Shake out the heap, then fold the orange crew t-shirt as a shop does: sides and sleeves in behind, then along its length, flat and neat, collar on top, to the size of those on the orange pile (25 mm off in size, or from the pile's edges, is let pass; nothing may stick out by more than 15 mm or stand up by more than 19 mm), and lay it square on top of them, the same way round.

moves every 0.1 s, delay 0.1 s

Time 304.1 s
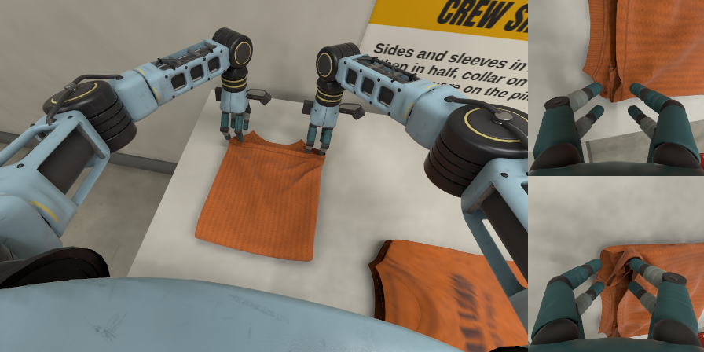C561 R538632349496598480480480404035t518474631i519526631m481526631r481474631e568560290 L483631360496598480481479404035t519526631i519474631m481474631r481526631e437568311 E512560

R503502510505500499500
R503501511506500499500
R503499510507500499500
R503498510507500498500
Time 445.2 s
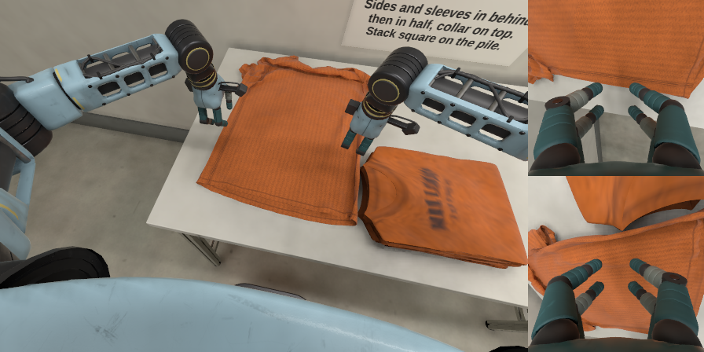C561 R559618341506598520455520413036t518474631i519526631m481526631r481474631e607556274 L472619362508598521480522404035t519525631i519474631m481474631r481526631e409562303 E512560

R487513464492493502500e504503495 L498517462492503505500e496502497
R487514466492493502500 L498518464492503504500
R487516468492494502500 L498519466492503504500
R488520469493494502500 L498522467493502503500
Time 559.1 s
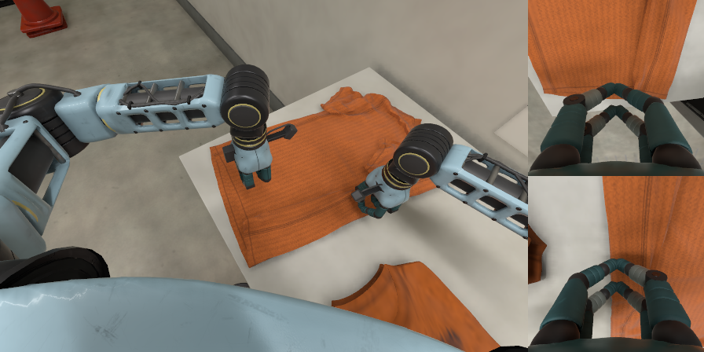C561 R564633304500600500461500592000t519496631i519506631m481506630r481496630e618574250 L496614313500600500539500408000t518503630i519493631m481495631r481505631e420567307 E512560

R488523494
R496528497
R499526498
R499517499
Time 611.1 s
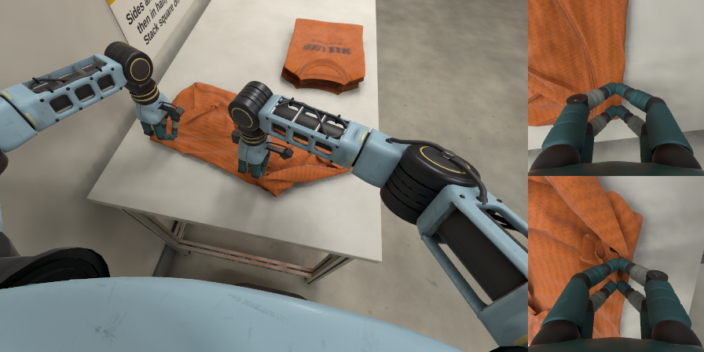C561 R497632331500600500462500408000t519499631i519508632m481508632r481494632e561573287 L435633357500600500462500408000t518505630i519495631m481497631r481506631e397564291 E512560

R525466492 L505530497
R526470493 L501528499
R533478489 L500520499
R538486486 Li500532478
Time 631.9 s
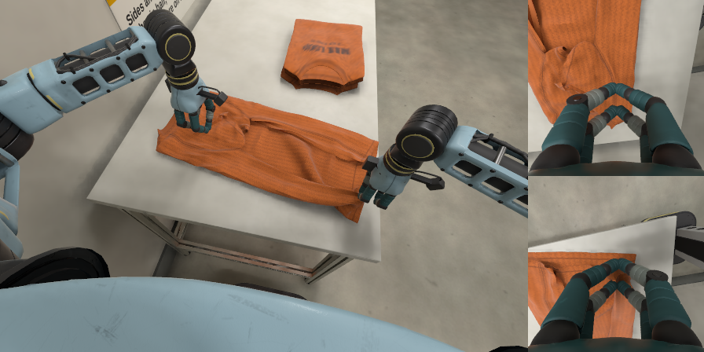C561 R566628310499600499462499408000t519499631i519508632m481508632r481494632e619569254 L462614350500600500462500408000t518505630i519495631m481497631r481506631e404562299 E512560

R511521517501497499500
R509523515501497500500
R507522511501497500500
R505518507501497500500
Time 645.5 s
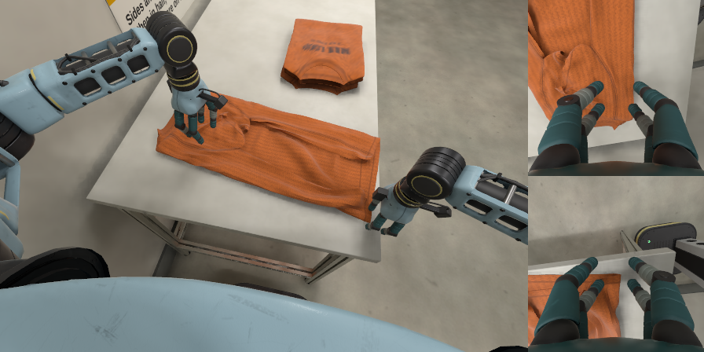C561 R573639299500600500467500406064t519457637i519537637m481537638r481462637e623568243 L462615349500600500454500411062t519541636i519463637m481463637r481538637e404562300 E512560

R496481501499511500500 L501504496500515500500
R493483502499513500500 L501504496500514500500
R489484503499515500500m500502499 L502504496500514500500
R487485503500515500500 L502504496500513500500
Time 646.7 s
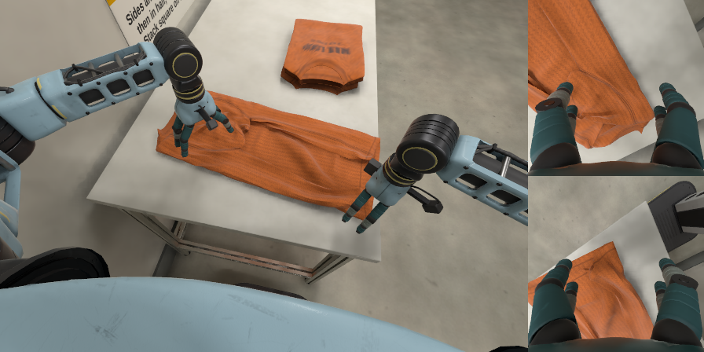C561 R562626303500600500429500430112t519434631i519565631m481566631r481435631e619570252 L464619346499600501418500443112t519566631i519435632m481434631r481566631e404563299 E512560

R486500504503515501500 L502504495502513500500
R486500504503515501500 L502504495503512500500
R486500504503515501500 L502504495503512500500
R486500504503515501500 L502504495503512500500
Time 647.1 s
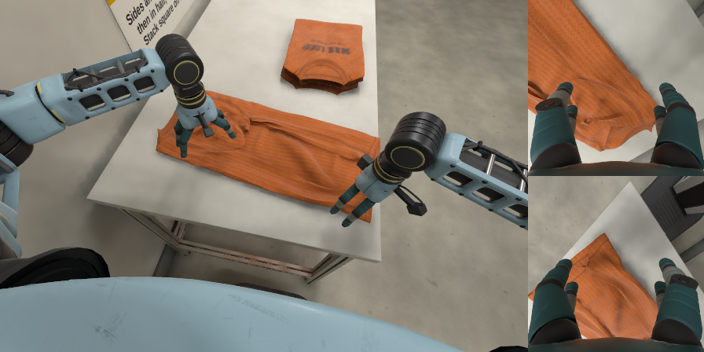C561 R557626305500600502418501443112t519434631i519565631m481566631r481434631e617572255 L465621345500600503410501456112t519566631i519435632m481434631r481566631e403564298 E512560

R487500504503514501500 L502504495503513501500
R487500504504514500500 L502504495503513501500
R486500504503515500500 L502504495503512500500
R486500504503515500500 L502504495503512500500
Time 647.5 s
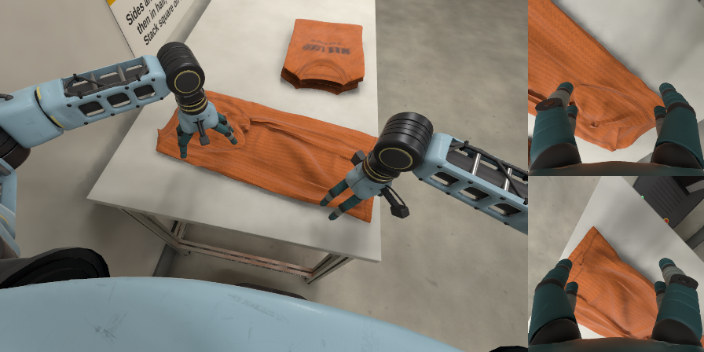C561 R553626307499600506409502458112t519434631i519565631m481566631r481434631e615574258 L466622343500600507405502469112t519566631i519435632m481434631r481566631e402564297 E512560

R486501504503515501500 L502504495503512500500
R486501505504514501500 L502504495503512500500
R486501505504514501500 L502504495503513500500
R486501505503514501500e489504510 L502505495503513501500
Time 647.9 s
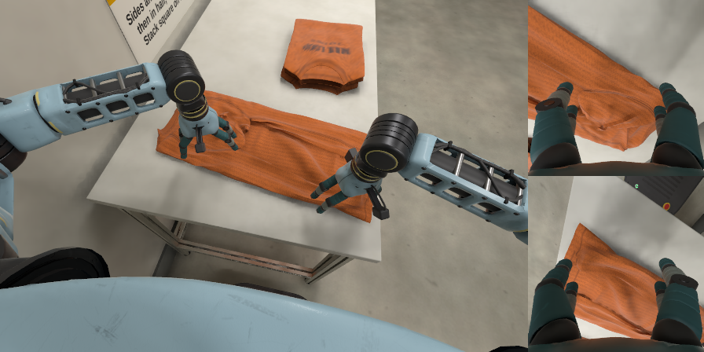C561 R548626308500600509403503474112t519434631i519565631m481566631r481434631e611576260 L466624342501599510401502483112t519566631i519435632m481434631r481566631e401564296 E512560

R486501504503515501500 L502505495503513501500
R486502505503515501500 L502505495503512501500
R486502505503515501500 L502504495503512500500
R486502505503515501500 L503504495503512500500
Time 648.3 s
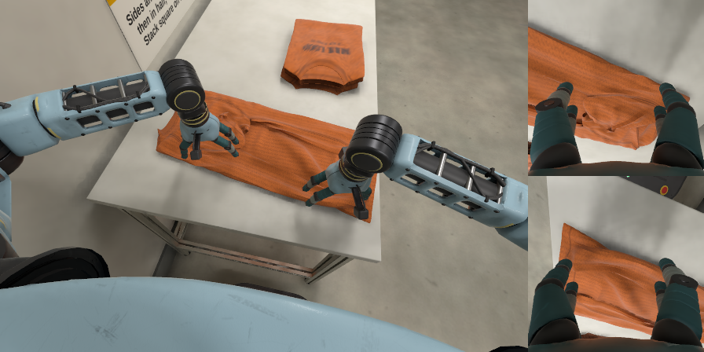C561 R544627310501599512400502491112t519434631i519565631m481566631r481434631e608578263 L467626341502599513400502498112t519566631i519435632m481434631r481566631e400565295 E512560

R485503505503515501500 L503504495503512500500
R486503505504515500500 L502504495503513500500
R485504505504514500500 L502505494503513500500
R485504505504514501500 L502505494503513500500
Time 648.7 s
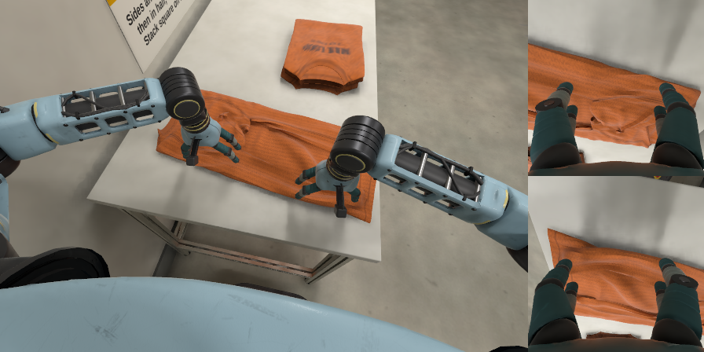C561 R539628312503599515400502509112t519434631i519565631m481566631r481434631e603581266 L468627340504599516401502512112t519566631i519435632m481434631r481566631e399565294 E512560

R485505505503515501500 L503505494503512500500
R486505505503514501500 L502504495503512501500e498497499
R488504504503512501500 L502503496502510501500
R491503503503509501500 L502502496502508500500
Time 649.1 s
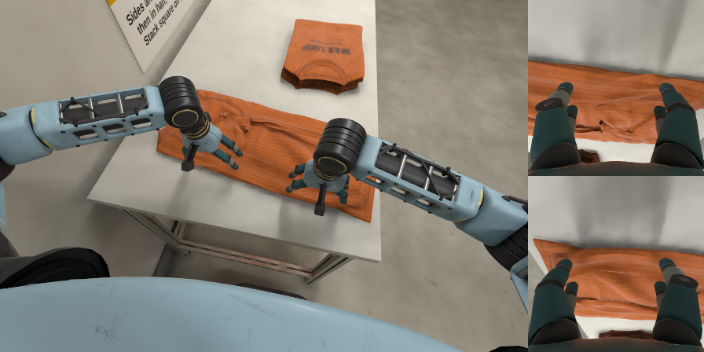C561 R534630315505598518403501525112t519434631i519565631m481566631r481434631e598584269 L469629338506598519404501526112t519566631i519435632m481434631r481566631e398565293 E512560

R495502501502506500500 L501501497501505500500
R498501500501503500500
hold
hold
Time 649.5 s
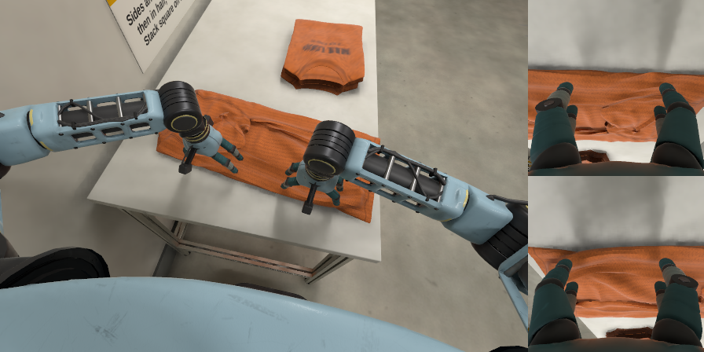C561 R532631316507598519406500533112t519434631i519565631m481566631r481434631e595585270 L469630337507598520406500533112t519566631i519435632m481434631r481566631e398564293 E512560

R486505504 L492506502
R473511508 L484513505
R472518509 L484520505
R481521506 L490523503
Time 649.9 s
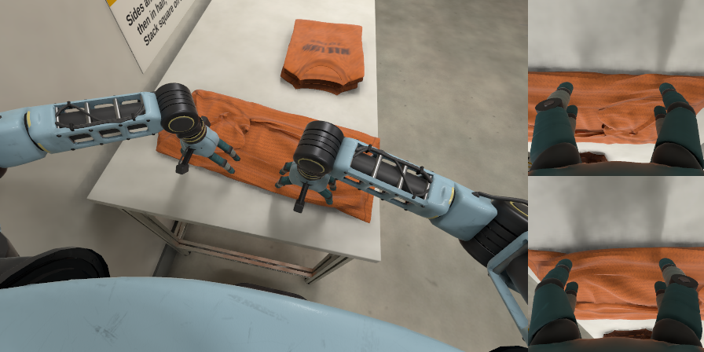C561 R526633317507598519406500534112t519434631i519565631m481566631r481434631e592586271 L466633339507598520406500534112t519566631i519435632m481434631r481566631e396564292 E512560

R493519504 L497520502
R500515503 L502515502
R503511504 L503510504
R503508505 L504507506
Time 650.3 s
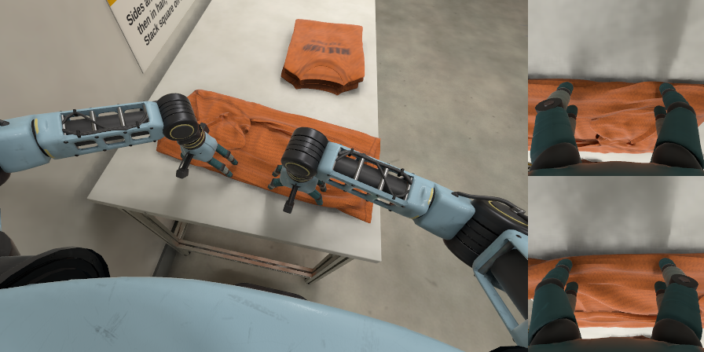C561 R524639319507598519406500534112t519434631i519565631m481566631r481434631e587588272 L465639340507598520406500534112t519566631i519435632m481434631r481566631e397566291 E512560

R503505507 L503505508
R504503508 L504503508
R504501509 L504501509
R504501509 L505500509
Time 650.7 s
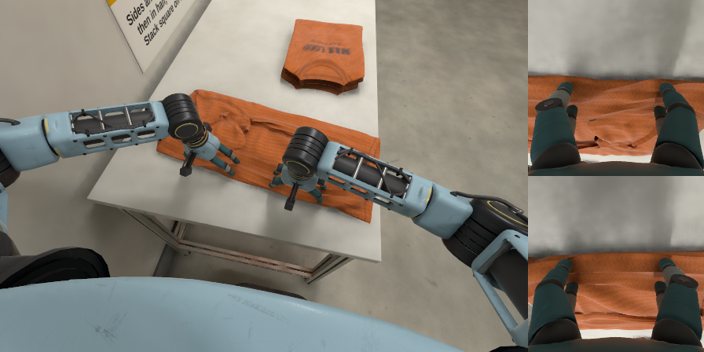C561 R525641322507598519406500534112t519434631i519566631m481566631r481434631e587588272 L466641342507598520406500534112t519566631i519435632m481434631r481566631e399567292 E512560

R504500509 L504499509
R504500509 L504499508
R504499508 L504499508500500500500
R503499507 L503499507
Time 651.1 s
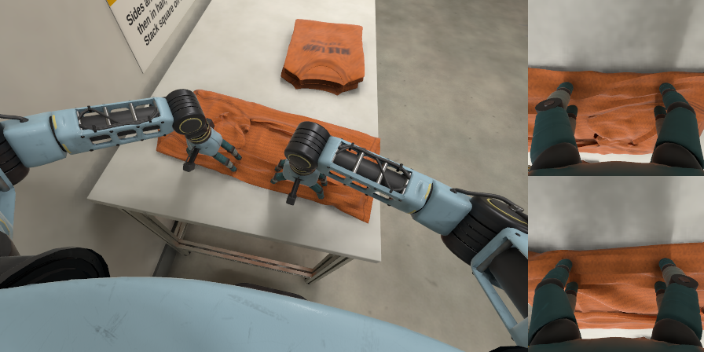C561 R526641325507598519406500534112t519434631i519566631m481566631r481434631e587587273 L467641346507598520406500534112t519566631i519435632m481434631r481566631e401568294 E512560

R503499505 L502499505
hold
R501495500 L501495500
R501490499 L501490499
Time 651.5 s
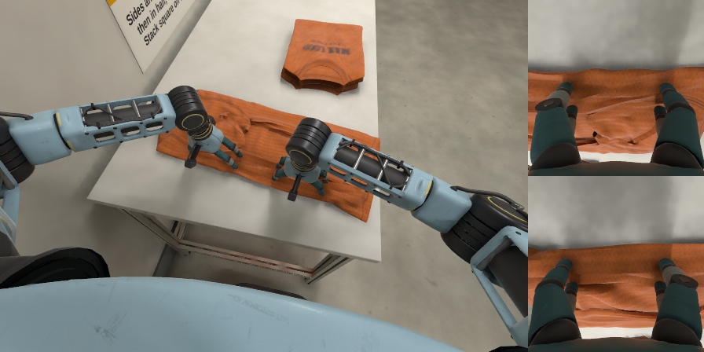C561 R526641327507598519406500534112t519434631i519566631m481566631r481434631e586587274 L467641347507598519406500534112t519566631i519434631m481434631r481566631e402569295 E512560

R500483498 L500483498
R500478496 L500477496
R498475493 L499474493
R498475491 L498475491
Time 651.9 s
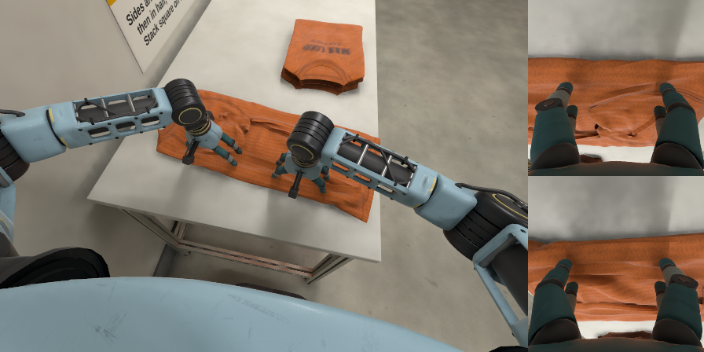C561 R526636326506598519406500533112t519434631i519566631m481566631r481434631e587586274 L467636347507598520406500534112t519566631i519434631m481434631r481566631e401567295 E512560

R498481492 L498482492
hold
hold
hold
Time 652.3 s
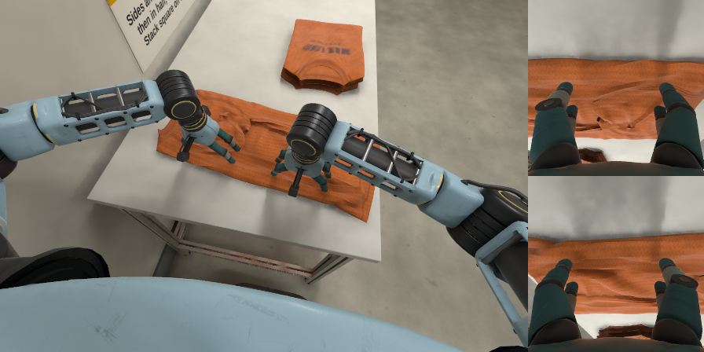C561 R525630325507598520406500533112t519434631i519566631m481566631r481434631e588584275 L467630345507598520406500534112t519566631i519434631m481434631r481566631e399565294 E512560

hold
R514505486 L509503486
R528510474500500499500 L518508475
R541516465e542502470 L525514468
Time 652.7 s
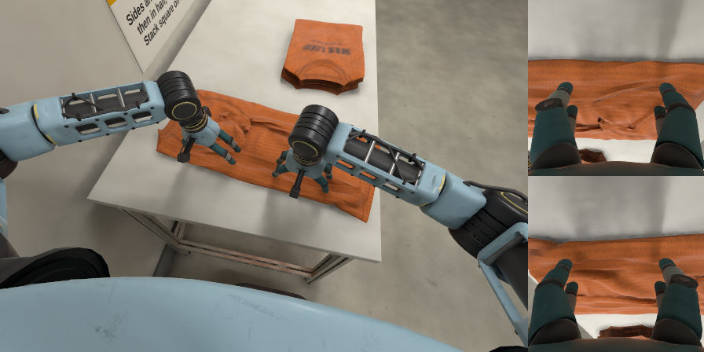C561 R528631323507598520406500534112t519434631i519566631m481566631r481434631e589584274 L468631343507598519406500534112t519566631i519434631m481434631r481566631e399565293 E512560

R545518467 L527517472
R537519476 L521518482
R525518486 L513518491
R513516496 L506516498e507505504
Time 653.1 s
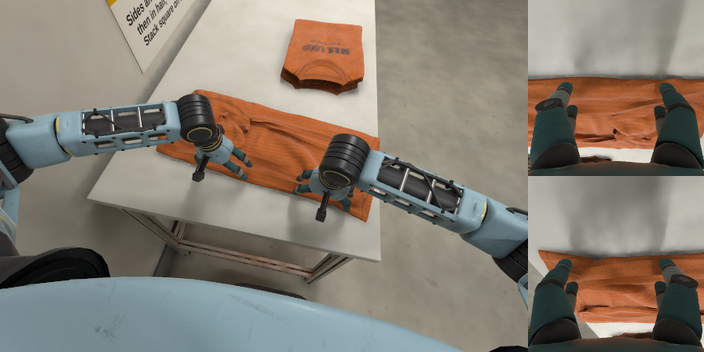C561 R540637314507598520406500533112t519434631i519566631m481566631r481434631e601585265 L475637335507598520406500534112t519566631i519434631m481434631r481566631e401569295 E512560

R506513501 L502513502
R504510504 L502509505
R504506506 L503506507
R504503507 L504503508
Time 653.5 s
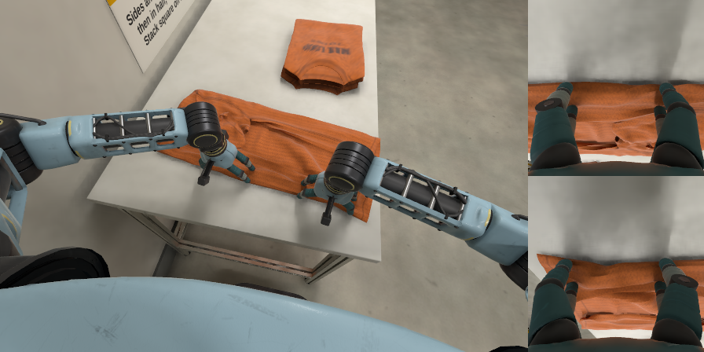C561 R543641314508598519406501534112t519434631i519566631m481566631r481434631e603585262 L477641336507598519406500534112t519566631i519434631m481434631r481566631e404570296 E512560

R503501509 L504501508
R503500509 L504500509
R503500509 L503499509
R504500508 L503499508
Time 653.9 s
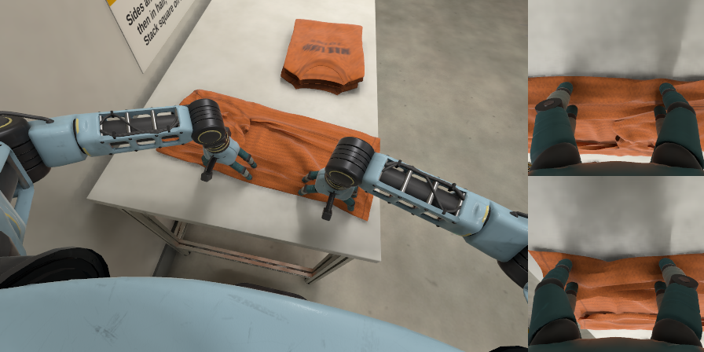C561 R544642317507598519406501534112t519434631i519566631m481566631r481434631e603585263 L478642339507598519406500534112t519566631i519434631m481434631r481566631e406571297 E512560

R503500508 L503499508
R503499506 L503499506
R502498505 L502499505
R501494503 L501495502
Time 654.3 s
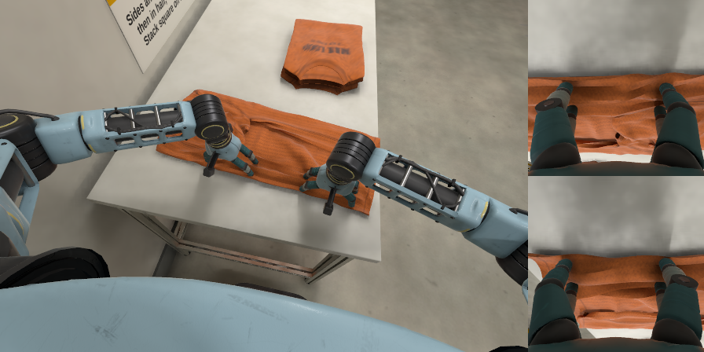C561 R545642319507598519406501534112t519434631i519566631m481566631r481434631e602585263 L479642342507598519406500534112t519566631i519434631m481434631r481566631e407571299 E512560

R501489501 L501489500
R500482498 L500481498
R499477496 L499476496
R498477495 L498476495
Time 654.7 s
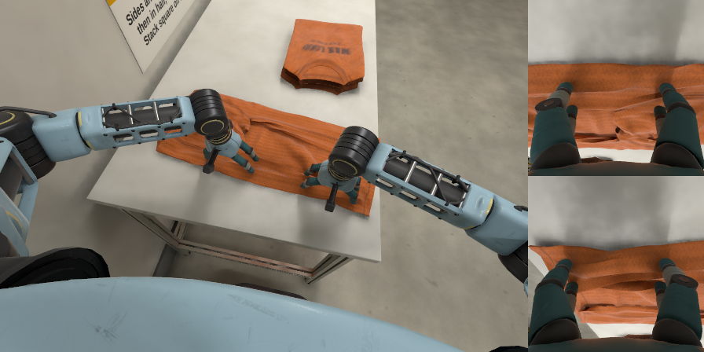C561 R545638320507598519406500534112t519434631i519566631m481566631r481434631e603584264 L479638342507598520406500534112t519566631i519434631m481434631r481566631e407570299 E512560

R498480494 L498480494
R499487496 L499487496
R500493497
hold
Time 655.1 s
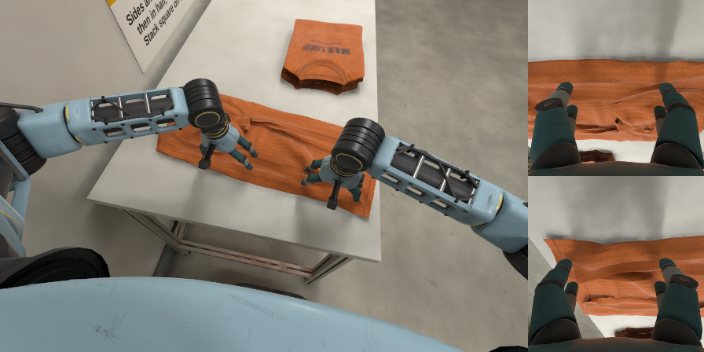C561 R545632319507598520406500533112t519434631i519566631m481566631r481434631e604582265 L478632341507598520406500534112t519566631i519434631m481434631r481566631e406568299 E512560

hold
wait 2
R488503505500496500500 L504503494
R477508510501493501500 L509508491
R473516511 L511517490
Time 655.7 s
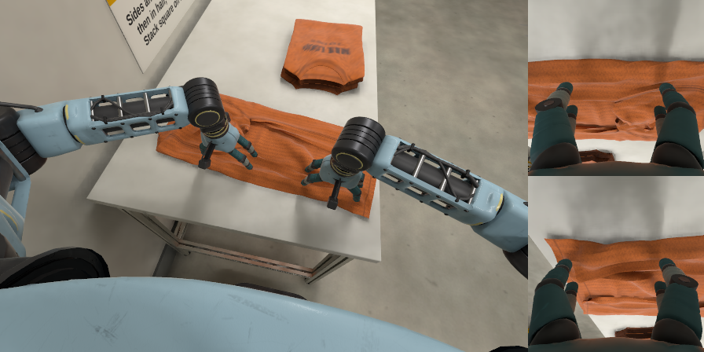C561 R544632319507598519406501533112t519434631i519566631m481566631r481434631e603582265 L479632341507598520406500534112t519566631i519434631m481434631r481566631e406568299 E512560

R479522508501496501500 L510523493
R489524503 L506525495
R496522500 L503522497
R499516499 L501516498
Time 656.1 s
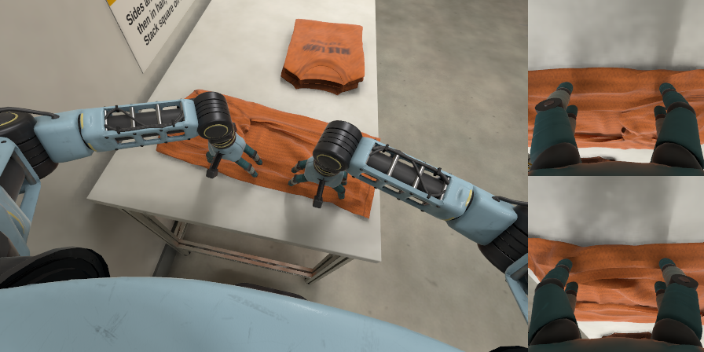C561 R537638322506598520404500527112t519434631i519566631m481566631r481434631e597585268 L482638338507598519406500534112t519566631i519434631m481434631r481566631e408571299 E512560

R500511499500500500500 L500510498
L500505499
R500501499 L500500499
R500493499 L500493499
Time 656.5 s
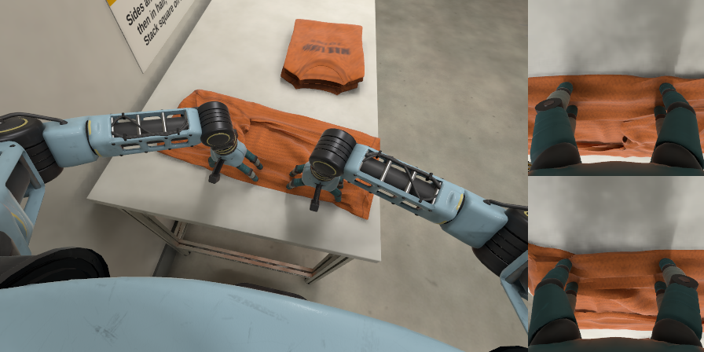C561 R536643322506598520404500527112t519434631i519566631m481566631r481434631e596586268 L482643338507598519406500534112t519566631i519434631m481434631r481566631e409573299 E512560

R500484499 L500484499
R500474499 L501474499
R500469499 L500468499e497486504
R501475499 L500475499
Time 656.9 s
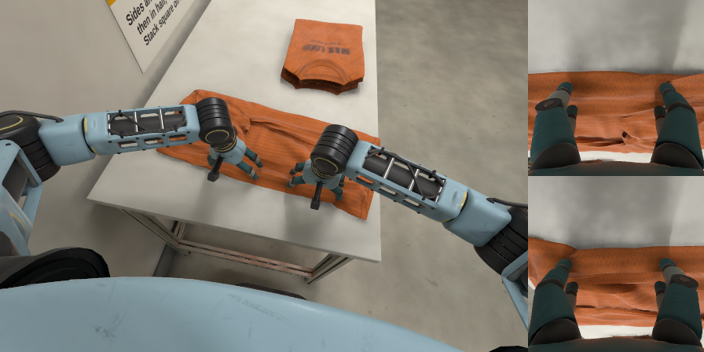C561 R536639322505598520404500527112t519434631i519566631m481566631r481434631e597585268 L482639338507598520406500534112t519566631i519434631m481434631r481566631e408571299 E512560

L500485500
hold
hold
hold
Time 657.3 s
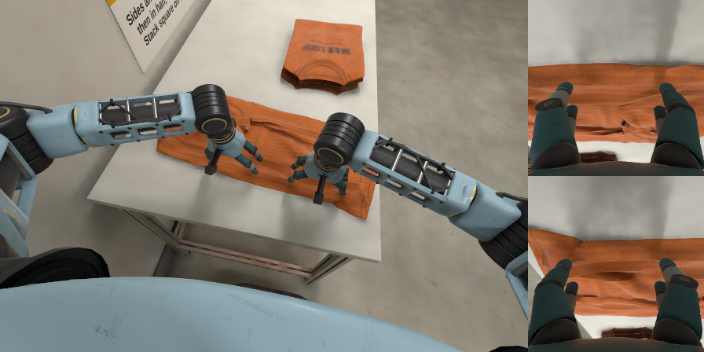C561 R536633322505598520404500527112t519434631i519566631m481566631r481434631e597584269 L482633338507598520406500534112t519566631i519434631m481434631r481566631e408568300 E512560

hold
R500491499t500513500i500488500m500488500r500511500 L500491498t500488500i500511500m500512500r500488500
R500482499 L500482499
R500473499500499500500t500512500i500489500m500489500r500511500 L500473499500499500500t500489499i500510499
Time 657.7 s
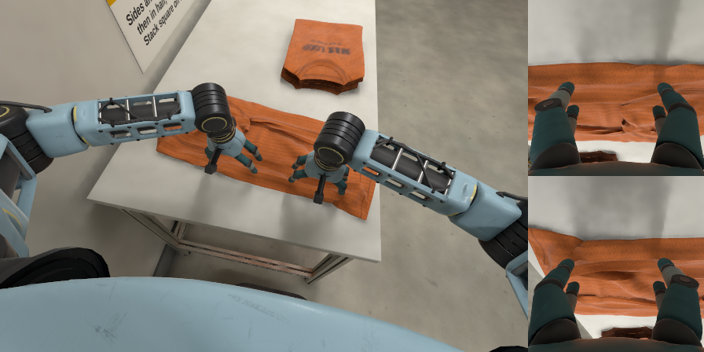C561 R536631322505598520404500527103t519441631i519560632m481561632r481439632e597583269 L482631338507598520406500534104t519560632i519439632m481439632r481561632e408568300 E512560

R500469499500497499500t500512500i500490499m500490499r500510499e502487508 L500470499500497500500t500490499i500510499m500509499r500491499
R500473499499492499500t500512500i500489499m500489499r500510499e503486508 L500473499499492500500t500488500i500510499m500510499r500490499
R500479499498487499500t500512500i500489500m500489500r500510500 L500480499498487499500t500487501i500511500m500510500r500489500
R501486498497483499500t500512500i500488500m500488500r500511500 L500485498498483499500t500487500i500512500m500511500r500489500
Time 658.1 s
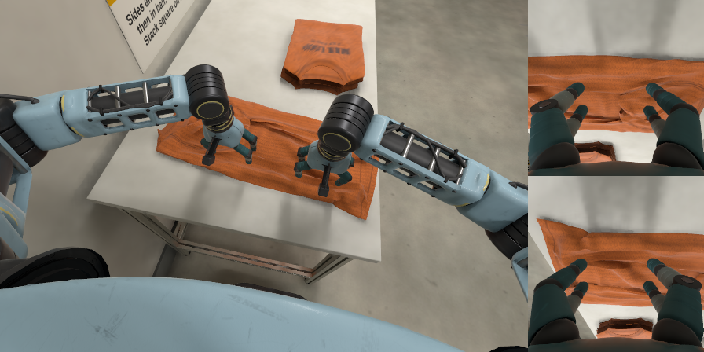C561 R536622322505598520402500522075t519456631i519547631m481547631r481452631e598580271 L482622338506598520404500529077t519545631i519452631m481452631r481548631e407565300 E512560

R501488497497481499500t500512500i500487500m500488500r500512500 L499488498497481499500t500488500i500512500m500512500r500488500
R501489496498481499500t500512500i500488500m500488500r500511500 L498489497497480499500t500488500i500512500m500511500r500489500
R501490496498481499500t500505500i500488500m500488500r500512500 L497490497497480499500t500493500i500512500m500511500r500488500
R501491495497481498500t500505500i500495500m500490500r500511500 L496491496498480499500t500495500i500511500m500512500r500489500
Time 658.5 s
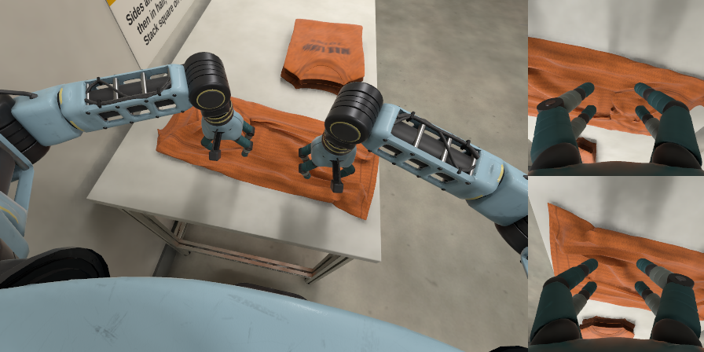C561 R536618321502598518400502501047t519470631i519534631m481534631r481465631e599577272 L481618338504598517400502507049t519530631i519465631m481464631r481535631e408565301 E512560

R502491495497481498500t500504500i500495500m500495500r500505500 L495491496498480499500t500496499i500504499m500504499r500496499
R502491494497481498500t500501500i500499500m500499500 L494492496497480499500t500488497i500513497m500514497r500486497
R502492493497481499500t500506498i500490498m500491498r500508498 L493492496497480499500t500497499i500505499m500505499r500495499
R502493493497481499500t500501500i500497500m500498500r500503500 L493493495497480499500t500492498i500515497m500515497r500485497
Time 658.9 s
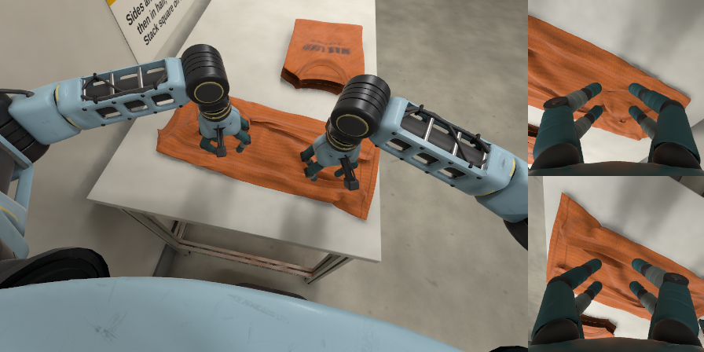C561 R537615320501599515402504479039t519473631i519528631m481528631r481472631e601574273 L480615337501599515401504484029t519522630i519476630m481475630r481524630e408564301 E512560

R502493492498481499500t500505499i500493499m500493499r500508499 L492493495498480499500t500505501i500497501m500497501r500503501
R502493491498481499500t500498501i500501501m500502501r500499501 L492494494498480499500
R502494490498481499500r500498500 L491494494497480499500t500506502
R503495490497481498500 L490495494497480499500t500502501i500496501e494496497
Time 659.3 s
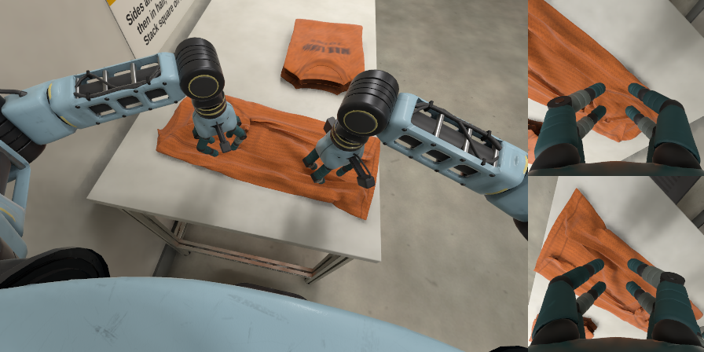C561 R537613317499599513409504458031t519476631i519523631m481523631r481477631e603572272 L477613335499599512408504462031t519524630i519477630m481477630r481523630e406564300 E512560

R503495490497481498500t500499500i500502500m500502500 L489495494497480499500
R503495489497481498500 L488495493497480499500
R503496488497481499500 L488495492497480499500
R503496488497481499500 L487496492498480498500
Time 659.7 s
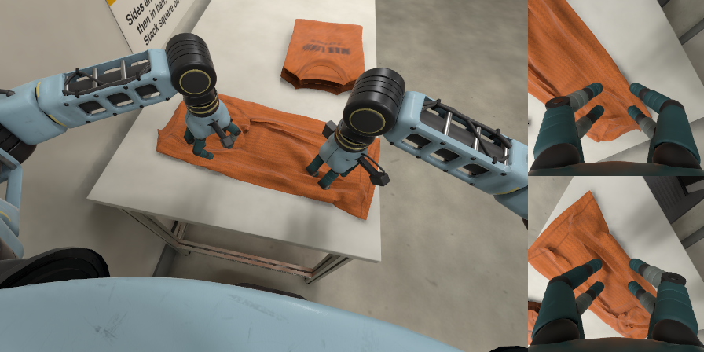C561 R538612314498600509421504439035t519474631i519525631m481526631r481474631e604571272 L473612333498600509419504441035t519526631i519475631m481475631r481525631e404563299 E512560

R503497487497481499500 L487497492498480499500
R503497487497481499500 L486497491497481499500
R503498486497481498500 L486497491497481499500
R503498485497482498500 L484498490497480499500
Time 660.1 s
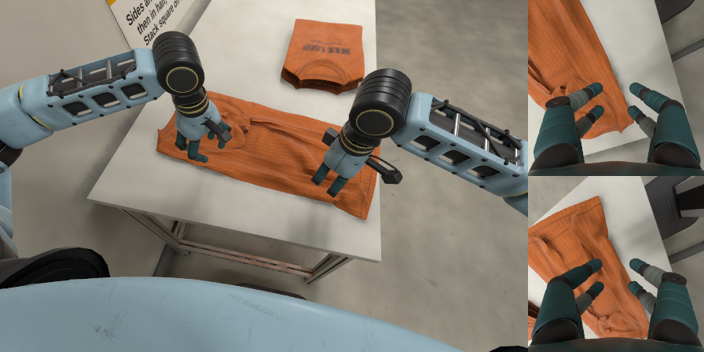C561 R539611310498600505436503423035t519474631i519526631m481526631r481474631e606570271 L469611331498600505434503425035t519525631i519475631m481474631r481525631e401563296 E512560

R503498484498481498500 L484498490497480499500
R504498484498481499500 L483498490497480499500
R504499484497482499500 L483498490497481499500
R504499486497484499500 L485499491498483499500
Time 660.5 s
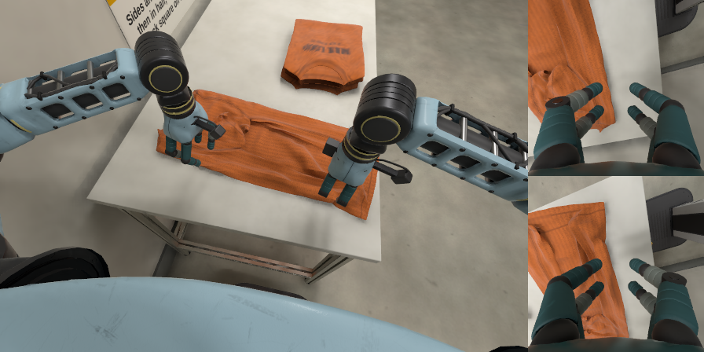C561 R540610305499600503454502411035t519474631i519526631m481526631r481474631e608569270 L463610328499600502453501411035t519525631i519475631m481474631r481525631e397561293 E512560

R503499488498488499500 L488499492498487499500
R502499493499492499500 L493500495499492500500
R501500496 L497500497
hold
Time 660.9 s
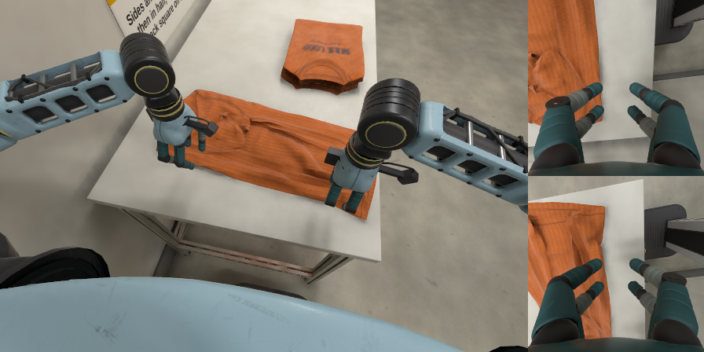C561 R541610302500600500467500406035t519474631i519526631m481526631r481474631e609568269 L460610326500600500467500406035t519525631i519475631m481474631r481525631e393560289 E512560

hold
hold
hold
B498494500
B493483500
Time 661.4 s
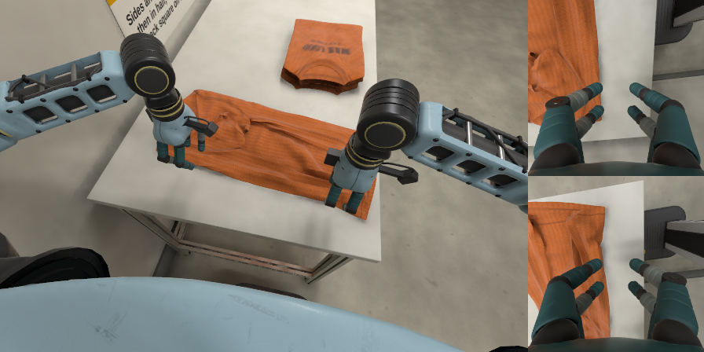C561 R541610302500600500467500405035t519474631i519526631m481526631r481474631e609568269 L459610326499600500467500406035t519525631i519475631m481474631r481525631e393560289 E512560

B488470499
B484459498
B481449498
B478443499
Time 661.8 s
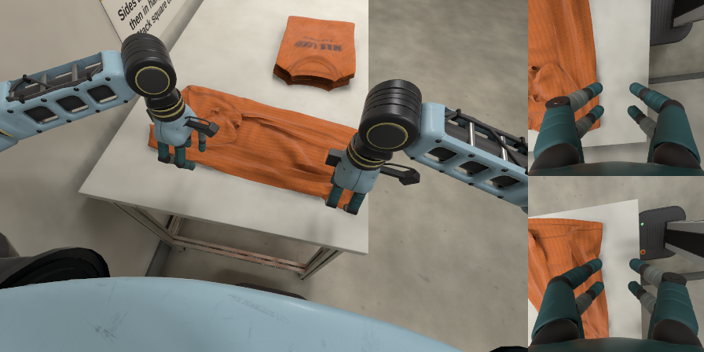C561 R542610301500600500467500406035t519474631i519526631m481526631r481474631e611568267 L460610325500600500467500406035t519525631i519475631m481474631r481525631e395560288 E512560

B477440499
B477440498
B477442498
B479446499
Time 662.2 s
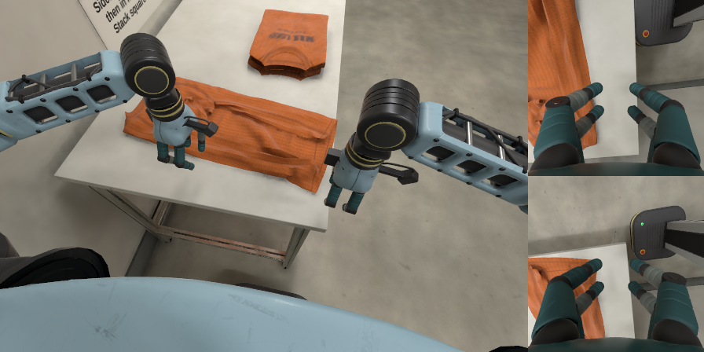C561 R541610302500600500467500405035t519474631i519526631m481526631r481474631e609568269 L459610326499600500467500406035t519525631i519475631m481474631r481525631e393560289 E512560

B482454499
B486464499
B491476499
B496488500
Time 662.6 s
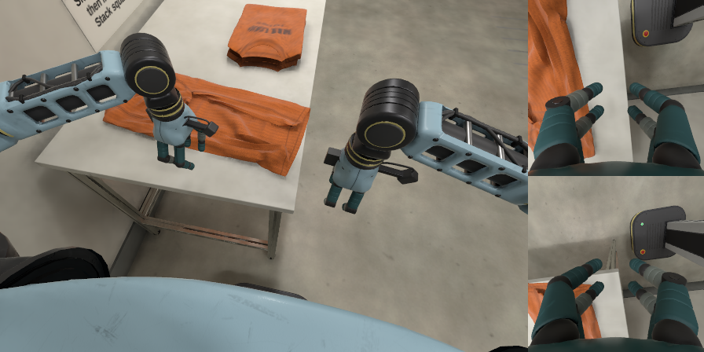C561 R541610302500600500467500405035t519474631i519526631m481526631r481474631e607568270 L459610326499600500467500406035t519525631i519475631m481474631r481525631e392560290 E512560

B499494503
B500490511
B499481520
B499471530
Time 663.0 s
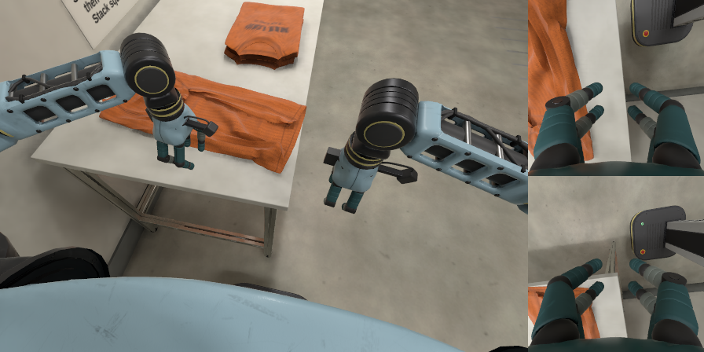C561 R542610302500600500467500406035t519474631i519526631m481526631r481474631e610568268 L460611326500600500467500406035t519525631i519475631m481474631r481525631e394560289 E512560

B499462538
B500454547
B500448554
B500442560
